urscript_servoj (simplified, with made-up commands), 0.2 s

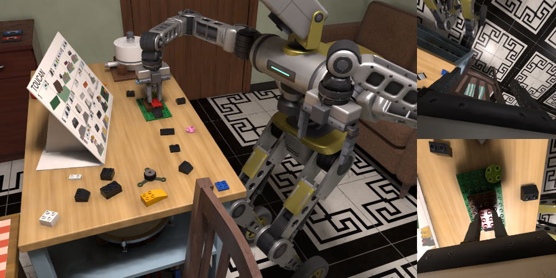R joints 96 82 -92 119 -87 93 -42, 355 -359 873, 1 0 -100, -98 19 -1, 25. L joints 154 76 -117 128 -57 109 -126, 270 299 1027, 0 0 -100, 0 100 0, 110. Torso joints 303. Base. Camera 877 692 1509, -48 -66 -57, -82 58 2
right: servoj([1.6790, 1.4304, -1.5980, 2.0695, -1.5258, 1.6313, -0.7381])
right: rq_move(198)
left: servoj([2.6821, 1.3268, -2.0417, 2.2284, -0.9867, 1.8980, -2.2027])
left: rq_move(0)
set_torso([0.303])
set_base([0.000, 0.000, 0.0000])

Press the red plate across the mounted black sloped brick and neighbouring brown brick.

right: servoj([1.6814, 1.3980, -1.5993, 2.1626, -1.6578, 1.6742, -0.5893])
right: rq_move(225)
set_base([0.000, 0.000, 0.0004])
